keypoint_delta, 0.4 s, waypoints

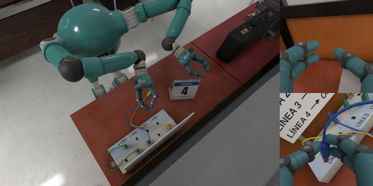R 54 708 302, 21 42 -89, -86 51 4, 7, tips 0 -15 144, 12 6 146, -12 11 145. L 339 682 483, 74 14 -65, -67 15 -73, 22, tips 0 20 145, 12 -19 146, -12 -19 147. Base. Camera 844, 2 89 46, 100 -2 0

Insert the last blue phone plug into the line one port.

R534554476503449488510422476t500527485i500479488m500479490 L500499500t500501500i500499500m500499500 B500500500
